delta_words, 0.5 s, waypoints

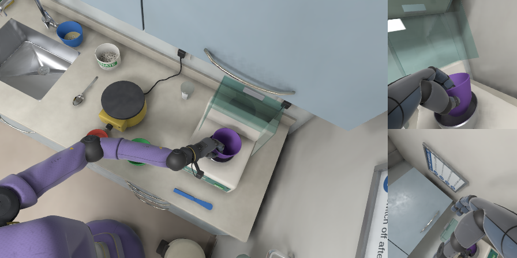R 72 550 -177, -22 -5 97, 98 -2 22, 83, tips 17 -11 104, 26 92 107, 7 92 107. L 207 974 289, 55 84 -1, -55 36 -75, 0, tips 17 -34 105, 26 -48 106, 7 -48 106. Camera 1190, 11 92 36, 99 -12 0

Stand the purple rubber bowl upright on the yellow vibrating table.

R right 0 L left 2 up 35 near 3 tipaway 0 open 1t503477489i500515492m500509496
